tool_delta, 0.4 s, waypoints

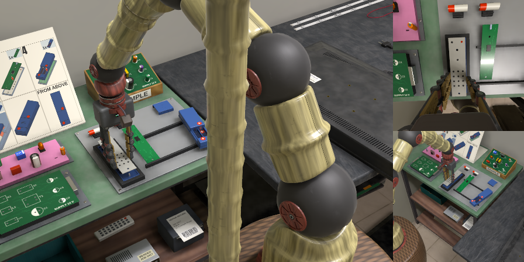R -220 911 1061, 0 100 0, 84 0 54, 41. Base. Camera 965, -1 62 79, 100 2 0

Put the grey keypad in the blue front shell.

R499502506499501501497 B501501500
